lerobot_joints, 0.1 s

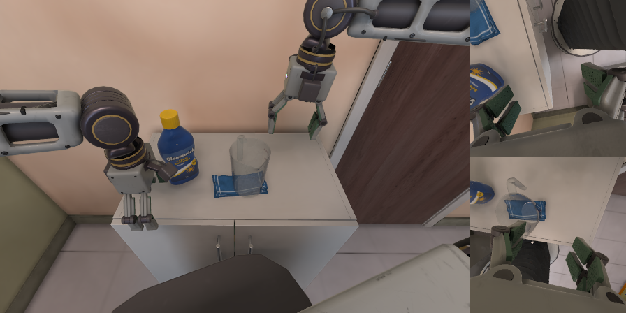R joints -17 116 34 124 -60 84 -107, 434 -289 252, 4 6 -100, -47 -88 -7, 84. L joints 118 36 -111 122 107 -75 154, 419 59 134, 0 -1 -100, -96 28 -1, 112. Torso joints 252. Camera 103 -28 542, 68 -24 -70, -33 -94 0
{"right_j1.pos": -17.4, "right_j2.pos": 116.1, "right_j3.pos": 34.4, "right_j4.pos": 123.6, "right_j5.pos": -60.5, "right_j6.pos": 83.9, "right_j7.pos": -107.2, "right_grip.pos": 75, "left_j1.pos": 117.9, "left_j2.pos": 36.0, "left_j3.pos": -111.0, "left_j4.pos": 121.9, "left_j5.pos": 107.1, "left_j6.pos": -74.9, "left_j7.pos": 153.5, "left_grip.pos": 100, "t1.pos": 251.8}

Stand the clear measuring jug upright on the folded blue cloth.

{"right_j1.pos": -11.1, "right_j2.pos": 107.2, "right_j3.pos": 31.3, "right_j4.pos": 125.7, "right_j5.pos": -63.8, "right_j6.pos": 91.9, "right_j7.pos": -108.6, "right_grip.pos": 100, "left_j1.pos": 117.9, "left_j2.pos": 35.9, "left_j3.pos": -111.1, "left_j4.pos": 121.8, "left_j5.pos": 107.0, "left_j6.pos": -74.9, "left_j7.pos": 153.5, "left_grip.pos": 100, "t1.pos": 252.1}
